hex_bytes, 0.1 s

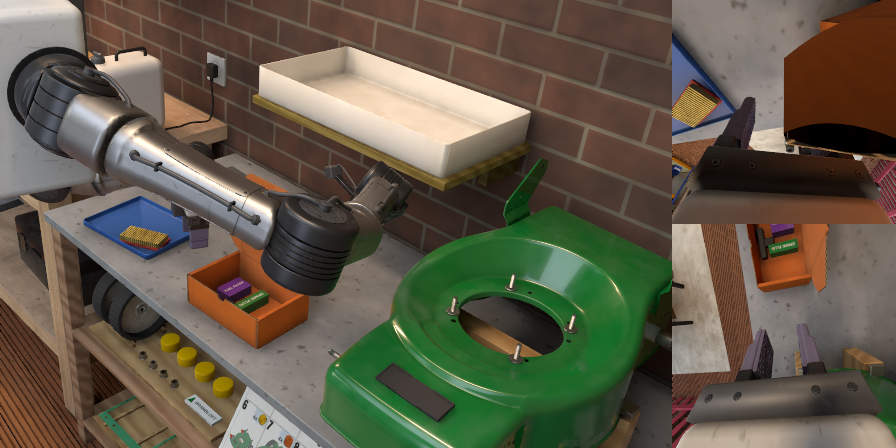R 54 691 1133, -38 86 33, 66 0 75, 32. L -246 849 1408, 0 100 0, 37 0 -93, 65. Base. Camera 960, 4 49 87, 100 -8 0

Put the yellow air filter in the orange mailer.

800800800800800800A817346D08208067F895E4EA800800800
